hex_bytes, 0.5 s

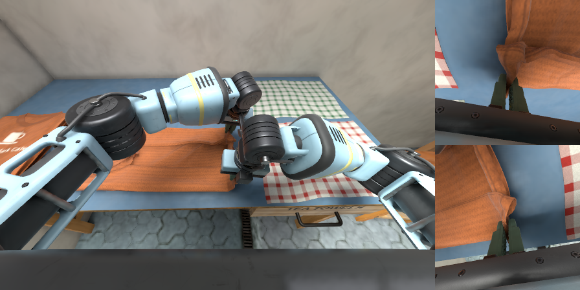R 53 408 199, -14 98 13, 99 14 -5, 6. L 45 410 399, -12 96 25, -99 -14 4, 7. Base. Head 0 52. Camera 1254, 0 78 62, 100 0 0

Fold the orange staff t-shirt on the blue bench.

85F5CD4BC7727ED7D5F21733A114EC88A80C7DEF17800800800800800
